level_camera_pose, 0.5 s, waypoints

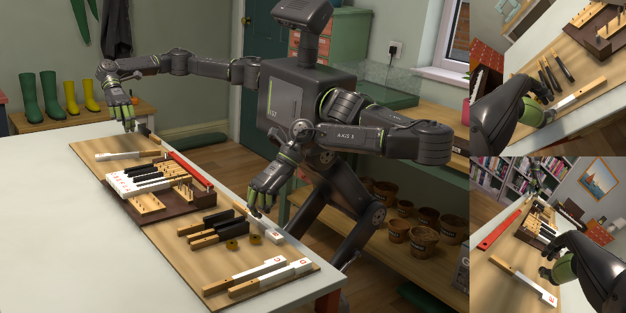R -330 556 1501, 16 95 -26, 44 -30 -84, 19, tips 15 30 124, 24 64 126, 7 63 125, -10 40 66, -22 39 60. L 93 616 1088, 0 100 0, 84 0 55, 15, tips 15 -32 124, 23 -62 125, 6 -62 125, -10 -41 66, -21 -39 59. Base. Camera 675, 1 40 92, 100 -4 0
R417639625516595474544470416019t500500500i500500500m500500500r500500500l500500500 L523654522500600500584500555015t500500500i500500500m500500500r500500500l500500500 B500500500

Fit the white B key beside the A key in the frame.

Rt500501500l501500500 L523660522500600500583500555015m500501501l500501500
